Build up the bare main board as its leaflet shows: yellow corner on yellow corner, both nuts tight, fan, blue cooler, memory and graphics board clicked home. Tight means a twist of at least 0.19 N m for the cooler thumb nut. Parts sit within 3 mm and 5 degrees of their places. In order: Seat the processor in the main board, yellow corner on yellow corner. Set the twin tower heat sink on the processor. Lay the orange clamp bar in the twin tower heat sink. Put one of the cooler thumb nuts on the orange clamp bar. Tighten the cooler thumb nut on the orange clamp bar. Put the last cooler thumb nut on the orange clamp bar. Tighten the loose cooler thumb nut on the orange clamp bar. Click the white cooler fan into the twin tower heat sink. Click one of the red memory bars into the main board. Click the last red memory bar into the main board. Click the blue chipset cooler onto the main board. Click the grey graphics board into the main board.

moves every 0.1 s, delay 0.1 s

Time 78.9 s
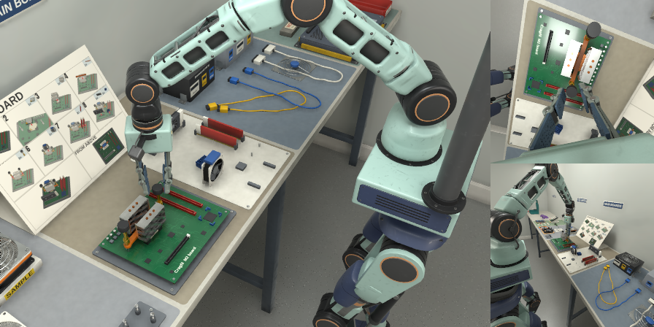C543 R449720469499600500402499482032e526607478

R500501500500440500500
R501500500500440500500
R500500500500441500500e498503520
R500500501500441500500
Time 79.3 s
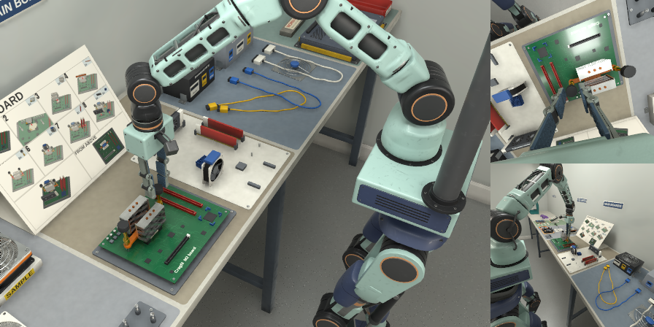C543 R449720469499600500454500411033e525608485

R500500501500441500500
R500500500500441500500
R500500500500440500500
R500500500500440500500
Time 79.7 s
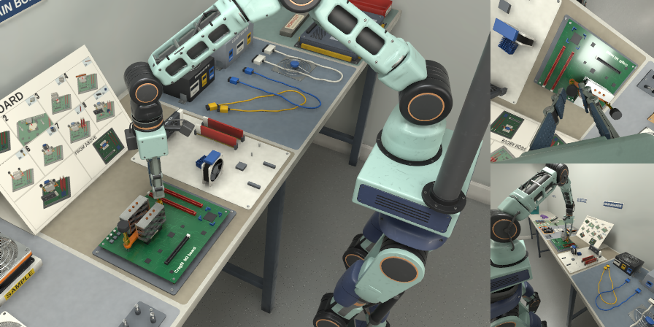C543 R449720469499600500539501408033e524610492

R500500500500440500500
R500501500500440500500
R500500500500440500500e498510517
R500500500500441500500
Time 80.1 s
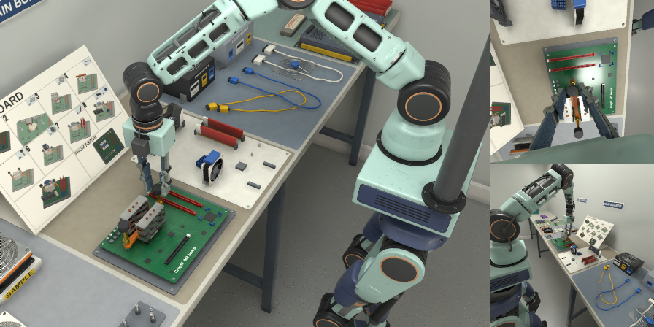C543 R449720469499600500596501474033e523613499

R500500501500441500500
R500500500500441500500
R500500500500440500500
R500500500500441500500
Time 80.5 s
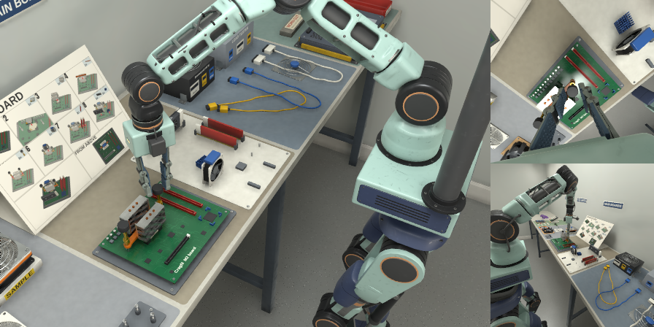C543 R449720468499600500581501559033e522617506

R500501501500442500500e498512515
R500501500500447500500
R500500500500459500480
R500500500500498500500
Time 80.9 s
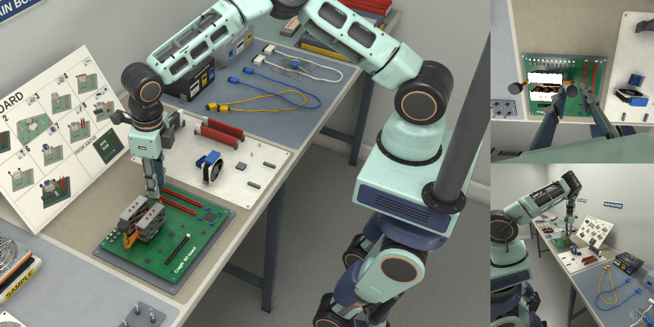C543 R449720469499600500512500599032e521622511

R500500500500537500500
R500500500500555500500e502490490
R500500500500559500500
R500500500500559500500
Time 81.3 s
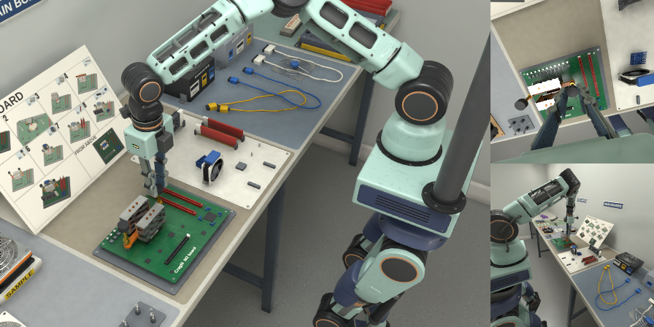C543 R449720469499600500560501580024e521620509

R500500500500558500500
R500500499500559500500
R499500499501558500500e502492486
R499500499501559500500
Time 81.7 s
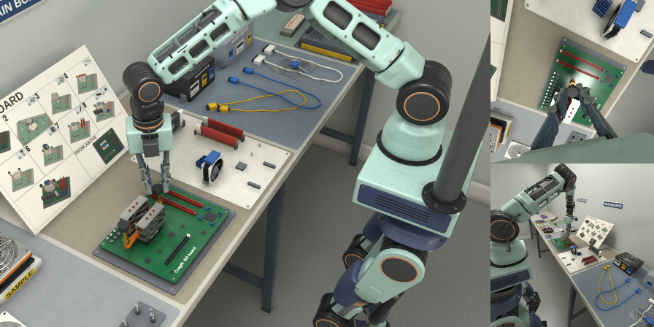C543 R449720469499600500600501505024e523615503

R499500499500559500500
R499500499500559500500
R499500499500558500500
R498499499500558500500
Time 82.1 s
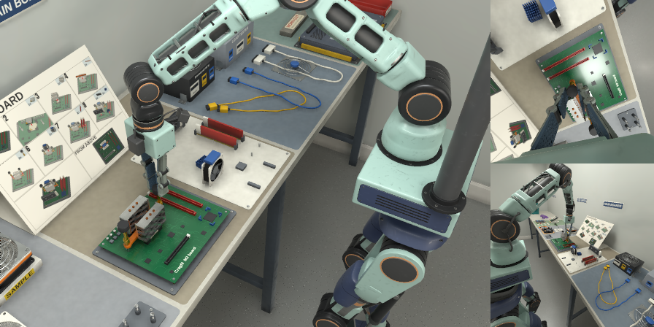C543 R449720469499600500567501426024e523612497

R498499499500558500500
R498499499500559500500
R498499499500558501500
R498499499500558501500e502497487
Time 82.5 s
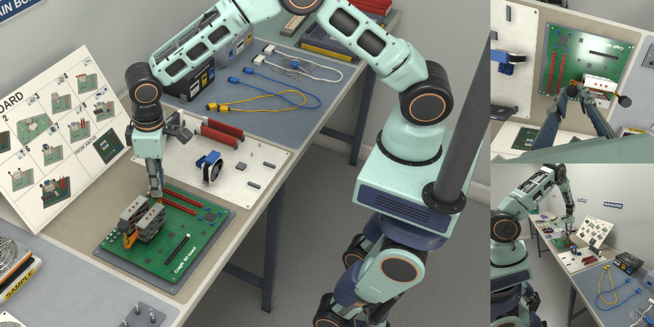C543 R449720469499600500487500401024e524609489

R498499499500559500500
R498499500500558500500
R498499500500559501500
R498499500500558501500
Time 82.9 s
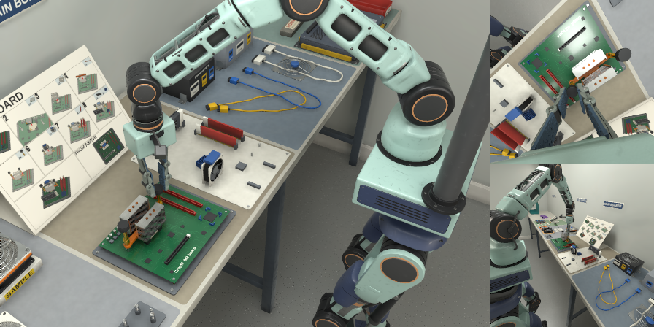C543 R449720469499600500415499447024e525608483

R498499499500558500500
R498499499500558500500
R499499499500558500500
R499499499500559500500
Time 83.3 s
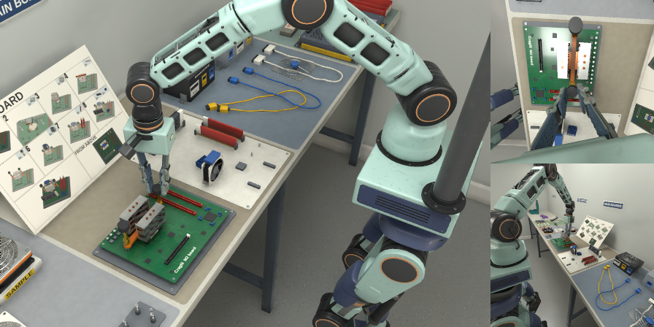C543 R449720469499600500405499531024e526607476

R499499499500555500500
R499499499500534500500
R499499499500512500500
hold
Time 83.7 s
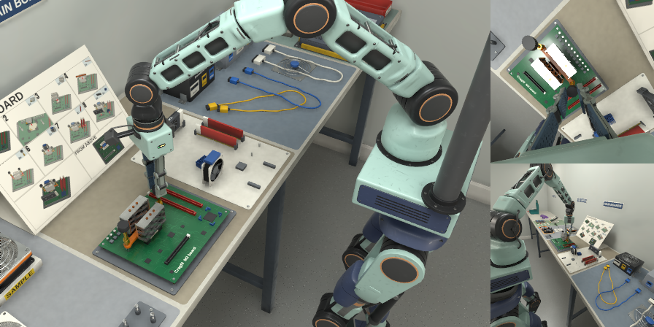C543 R449720469499600500442499581024e527607470

hold
R499499499500474500510
R499499499500449500509
R500499500500440500500
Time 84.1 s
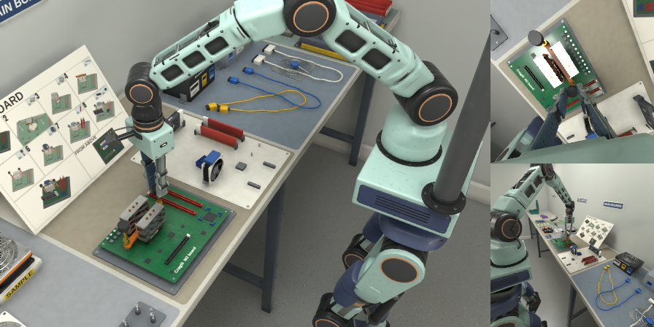C543 R449720469499600500424499565028e526607470

R501501501501440500500
R500500500500441500500e498500520
R500500500500440500500
R500500501500440500500
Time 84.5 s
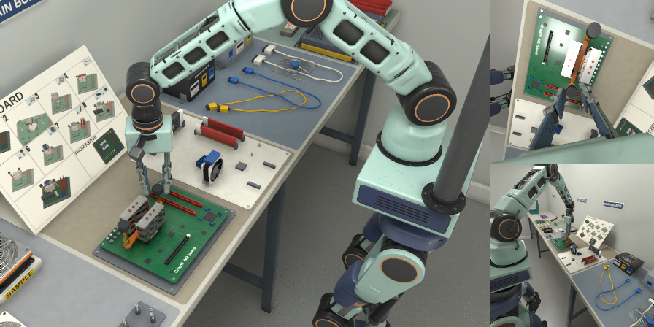C543 R449720469499600500402499481033e526607478

R501501500500441500500
R500500500500440500500
R500500500501441500500
R500500500501441500500
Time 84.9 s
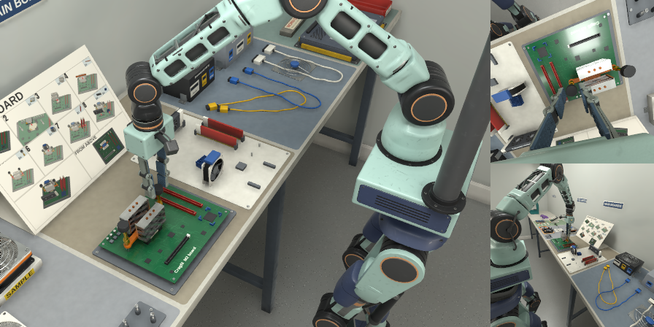C543 R449720469499600500453499412033e525608485

R501500500500441500500
R500500501500440500500e497506520
R500501501500440500500
R500501500500440500500
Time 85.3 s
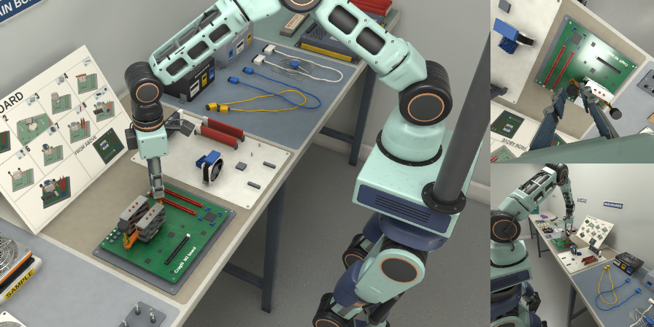C543 R449720469498600500540501408033e524610492

R500500500500441500500
R500500500501441500500
R500500500501441500500
R500500500500440500500
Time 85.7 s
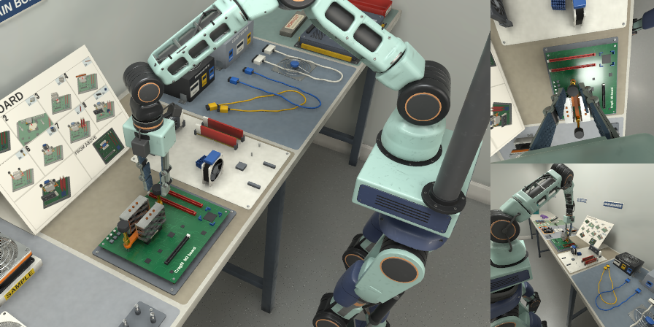C543 R449720469498600500596502473033e523613499

R500500501500440499500e497512518
R500500501500441500500
R500501500500441500500
R500500499500447500500
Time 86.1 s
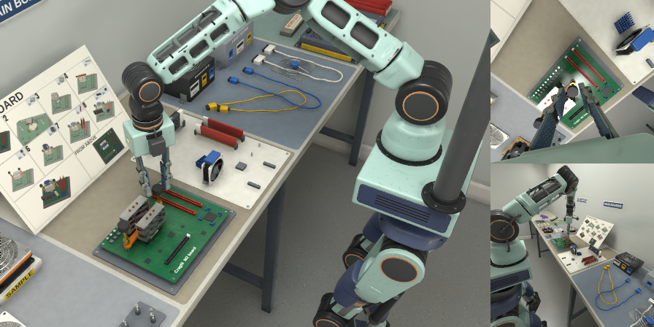C543 R449720469499600500581501558033e522617506

R500500500500458500479
R500500500500497500500
R501500500500537500500
R500499500500556500500e502491489
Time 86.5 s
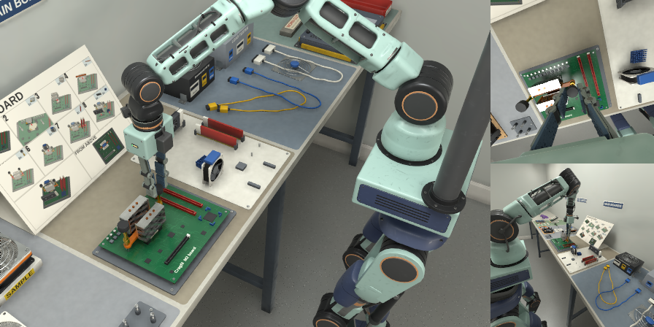C543 R449720469499600500561501580026e522620509

R500499499500559500500
R500499499500559500500
R500499499500558500500
R499499499500558500500
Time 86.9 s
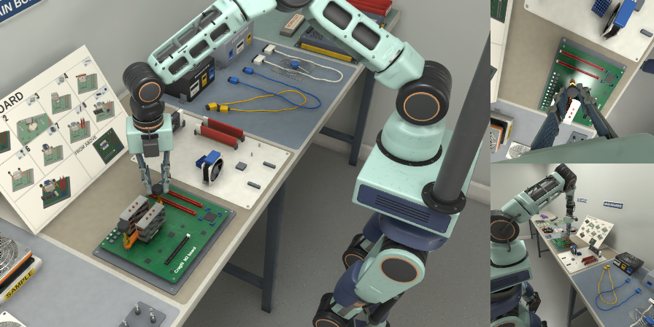C543 R449720469499600500600501504024e523615504

R499499499500558500500
R499499499500558500500
R498499499500558500500e501495486
R498499499500558500500
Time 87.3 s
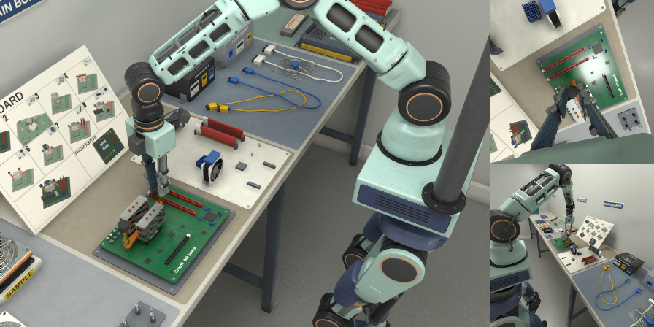C543 R449720469499600500567501426024e524611497

R498499499500558500500
R498499499500559500500
R498499499500559500500
R498499499500558501500
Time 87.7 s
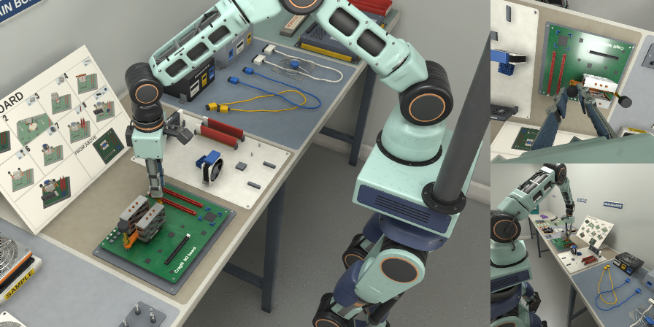C543 R449720469499600500486500401024e524609490

R498499500500558501500
R498499500500558501500
R498499500500559501500
R498499500500559501500
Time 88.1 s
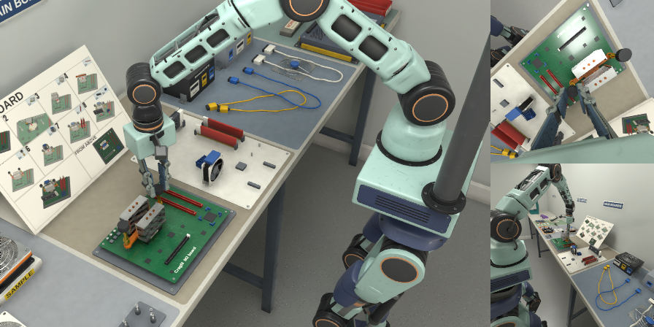C543 R449720469499600500415500447024e525608483

R498499500500558501500e502498487
R498499500500559501500
R499499500500558501500
R499499500500558500500
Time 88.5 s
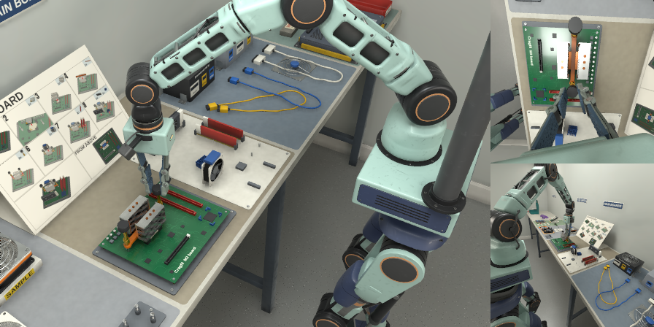C543 R449720469499600500405499531024e526607476

R499499500500555500500
R499499499500534500500
R499498499500512500500
hold
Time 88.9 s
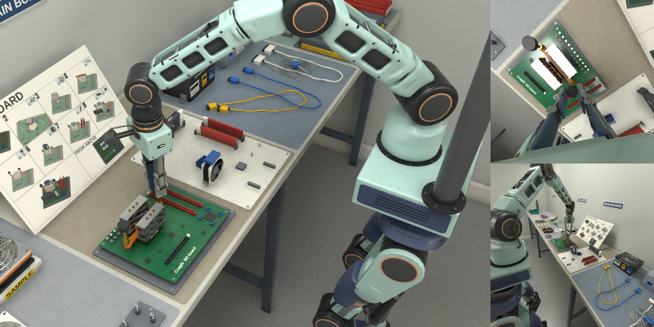C543 R449720469499600500442499581024e526608470

hold
R500499499500475500510
R500499499500450500508
R500499500500439500500
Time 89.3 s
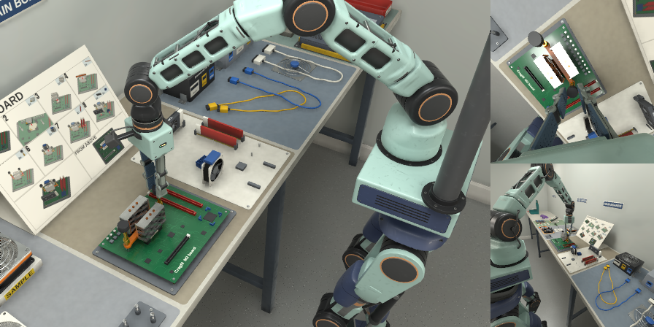C543 R449720468499600500425499566031e526607471

R500500501500439500500
R500500501500440500500
R501501501500441500500
R501501501500440500500
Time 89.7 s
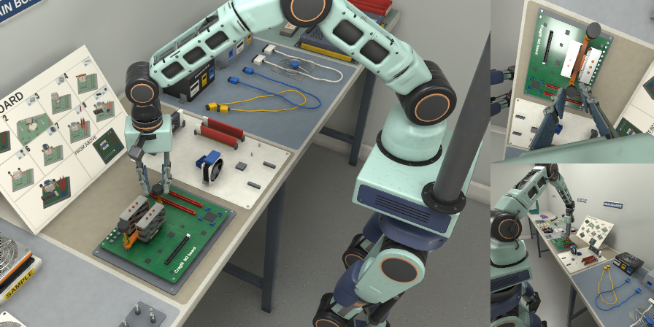C543 R449720469499600500402499481032e526607478

R500500500500441500500e498502520
R500500500500441500500
R500500501500440500500
R500500500500440500500
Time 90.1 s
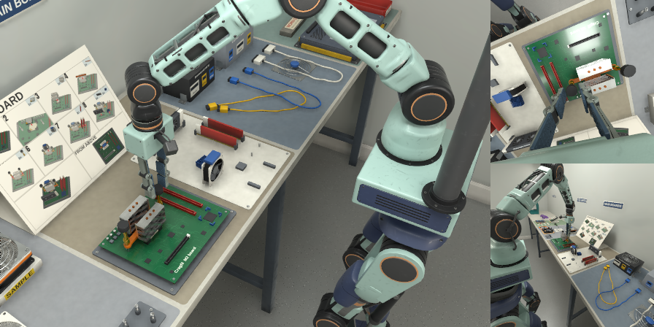C543 R449720469499600500453500412032e525608486

R500500500500441500500
R500500500500440500500
R500500500500440500500
R500500500500441500500
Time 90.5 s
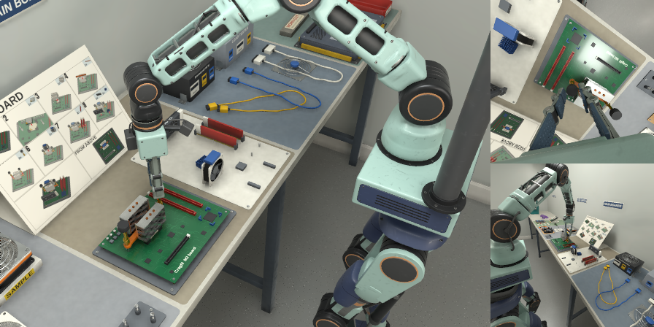C543 R449720469499600500540501408033e524610493

R500500500500441500500e498508518
R500501501500440500500
R500500501500441500500
R500500500500440500500
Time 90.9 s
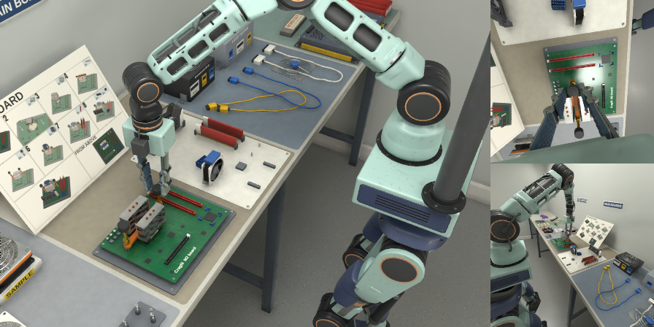C543 R449720469499600500596501474033e523613500

R500500500500441500500
R500501500500441500500
R500500500500442500500e498511515
R501500500500446500500
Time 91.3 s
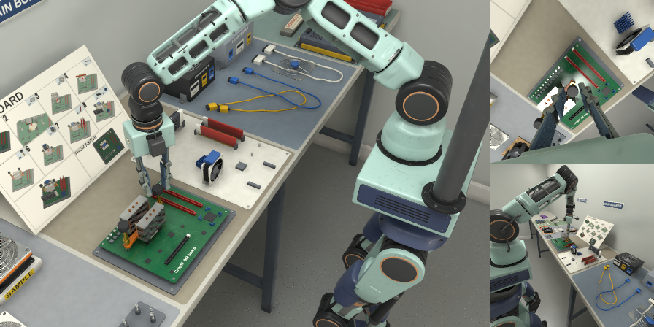C543 R449720469499600500581501558032e522617506

R500500501500458500480
R500500500500497500500
R500500499500537500500
R500500500500556500500
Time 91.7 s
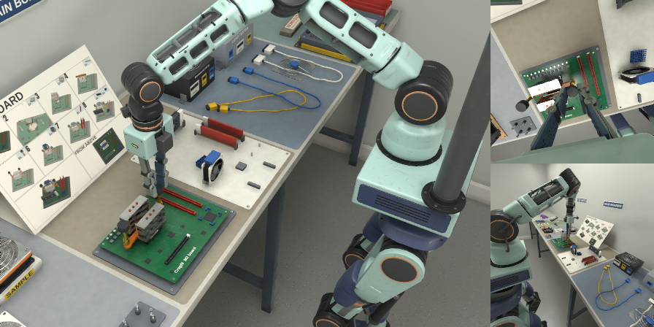C543 R449720469499600500561501580025e521620509

R500500499500559500500e502491488
R500500499500558500500
R500500499500559500500
R499500499500558500500
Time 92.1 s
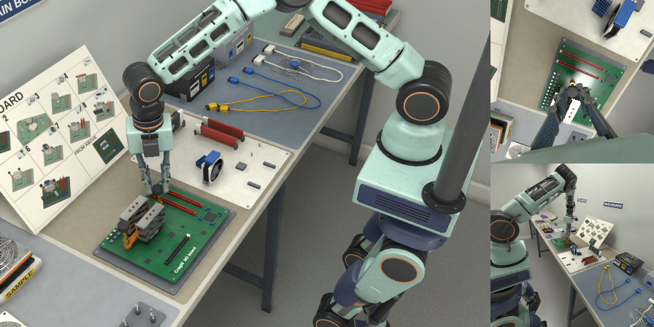C543 R449720469499600500600501504024e522616504

R499500499500558500500
R499500499500559500500
R498500499500558500500
R498500499500558500500
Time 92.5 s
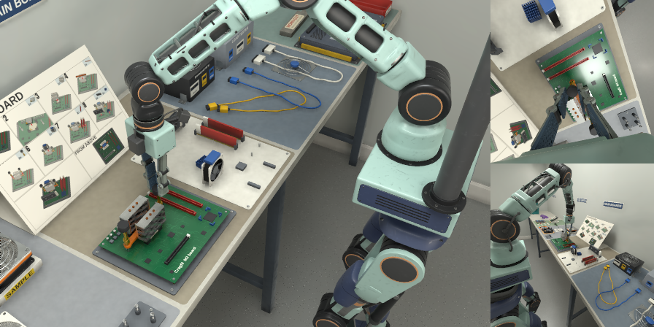C543 R449720469499600500567501426024e524611497

R498499499500558500500e501496486
R498499499500558500500
R498499499500558500500
R498499499500559501500
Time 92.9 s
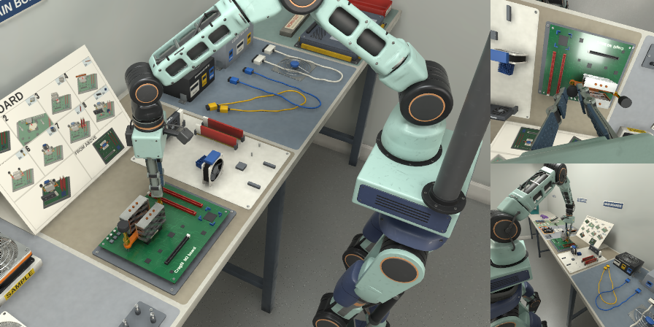C543 R449720469499600500487500401024e524609490

R498499499500559501500
R498499500500559501500
R498499500500558501500
R498499500500558501500
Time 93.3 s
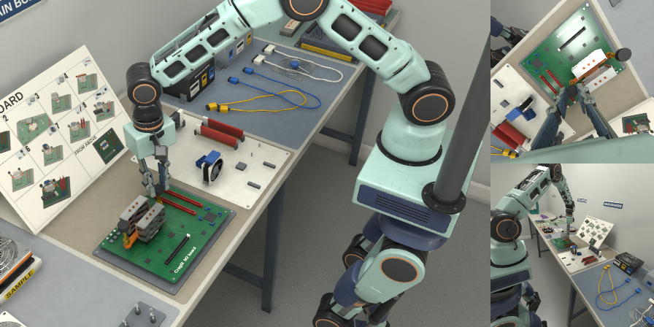C543 R449720469499600500415500447024e525608483

R498499500500559501500
R498499500500559500500
R499499500500558500500
R499499500500557500500e502500486
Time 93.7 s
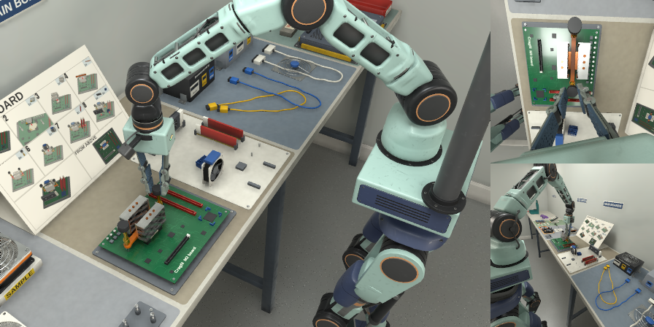C543 R449720469499600500405499532024e526607476

R499499499500554500500
R499499499500535500500
R499499499500513500500
hold
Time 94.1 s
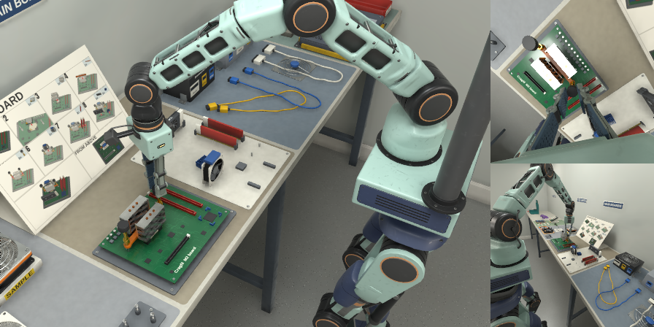C543 R449720469499600500442499581024e526607470

hold
R500499499500474500510
R500499499500450500509
R500499500500440500500
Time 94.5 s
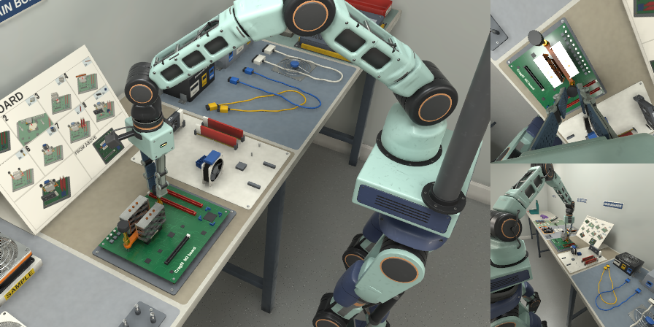C543 R449720469499600500424499565026e526607471

R500500501501439500500
R500500501500440500500
R500500500500441500500e498501521
R500501501500441500500
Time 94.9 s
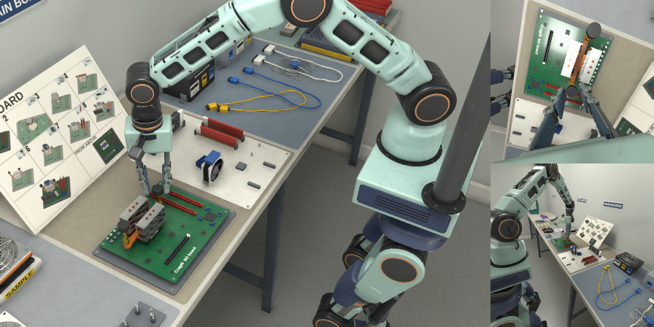C543 R449720469499600500402499481033e526607478

R500501500500440500500
R501500500500440500500
R501500500500441500500
R500500500500441500500
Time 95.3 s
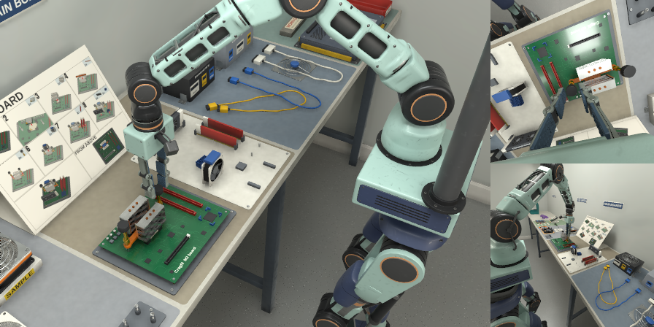C543 R449720469499600500453500412033e525608486

R500500500500440500500
R500500500500441500500
R500501501501441500500
R500500501501440500500
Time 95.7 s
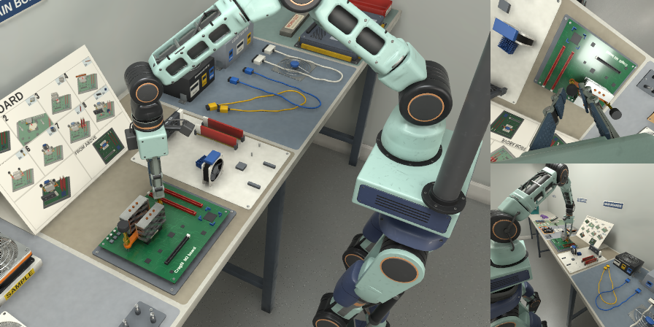C543 R449720469499600500540501408033e524610493

R500500500500441500500e497509519
R500500500500441499500
R500500501500441500500
R500500500500440500500
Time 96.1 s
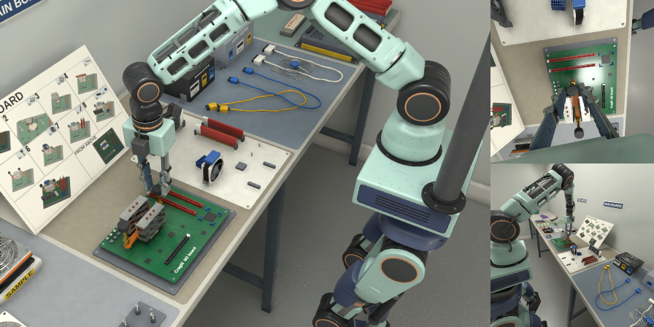C543 R449720469499600500596501473033e523613500

R500500500500440500500
R500501500500441500500
R500501500500442500500
R500500500500447500500e497511513
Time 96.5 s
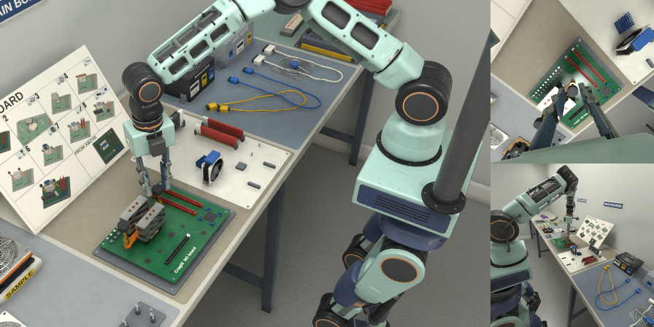C543 R449720469499600500581501558033e522617506

R500500500500458500479
R500500500500495500500
R500500500500534500500
R500500500500552500500
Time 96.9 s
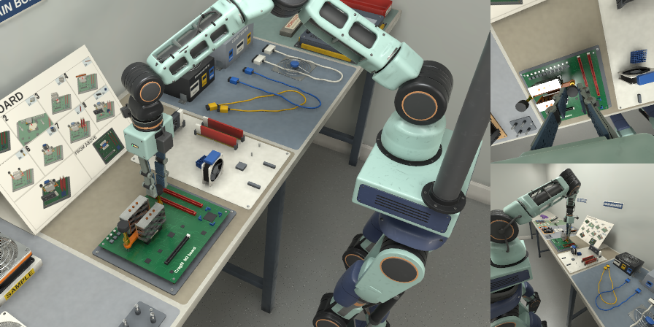C543 R449720469499600500560501580025e522620509

R500500499500556500500e502491488
R500500499500556500500
R500499499500555500500
R499499499500555500500
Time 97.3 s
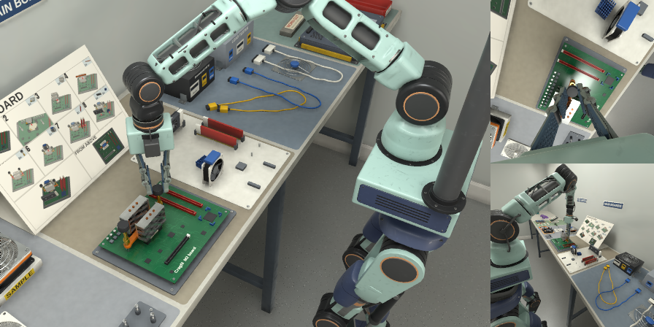C543 R449720469499600500599501510024e522616504

R499499499500556500500
R499499499500556500500
R498499499500556500500
R498499499500556500500e501495487
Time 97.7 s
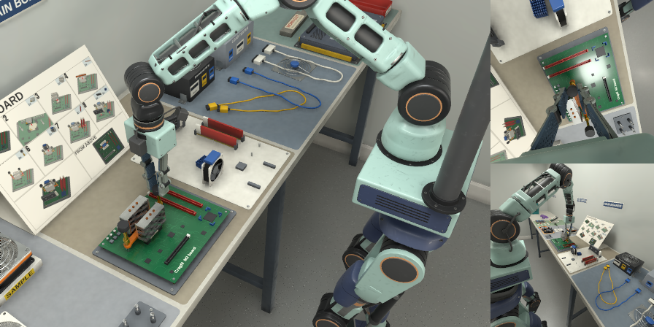C543 R449720469499600500574501433024e524612498

R498499499500555500500
R498499499500555501500
R498499499500556501500
R497499499500556501500
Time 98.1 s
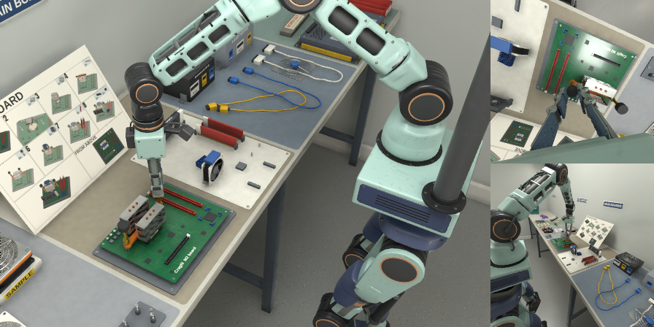C543 R449720469499600500501500400024e524610492

R497499499500556501500
R498499500500556501500
R498499500500554501500
R498499500500550501500
